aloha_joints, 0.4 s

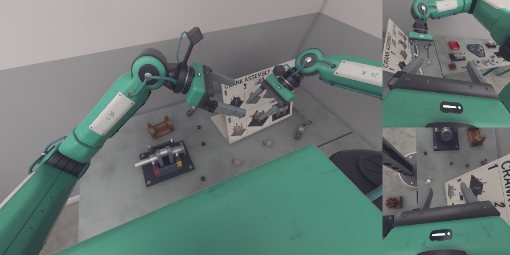R joints 73 97 -82 119 -60 66 -85, 409 -414 239, 7 57 -82, 99 8 14, 72. L joints 59 0 -56 110 -93 63 -14, 356 -242 410, -36 -86 -36, -93 35 8, 110. Torso joints 782. Base. Head -22 54. Camera 122 -31 683, 54 -22 -81, -37 -93 0
[1.024, 0.006, -0.984, 1.927, -1.616, 1.097, -0.236, 1.00, 1.267, 1.687, -1.435, 2.068, -1.039, 1.150, -1.479, 0.65, 0.782, 0.000, 0.000, 0.000, -0.384, 0.942]

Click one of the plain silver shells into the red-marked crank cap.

[1.255, -0.100, -1.244, 1.764, -1.531, 1.088, -0.313, 1.00, 1.267, 1.687, -1.436, 2.069, -1.041, 1.148, -1.478, 0.65, 0.783, 0.000, 0.000, 0.000, -0.385, 0.942]
